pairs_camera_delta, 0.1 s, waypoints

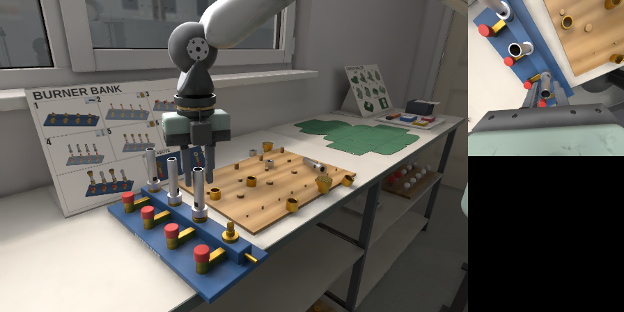R -66 40 523, -1 93 36, 94 -11 31, 29. Base. Camera 358, 1 -93 -36

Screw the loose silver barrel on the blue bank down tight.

position x=+0 y=+0 z=+0 rotation rx=+0.2 ry=-15.9 rz=-6.2 grip=-29 | base forward=+0 left=+0 turn_left=+0.0
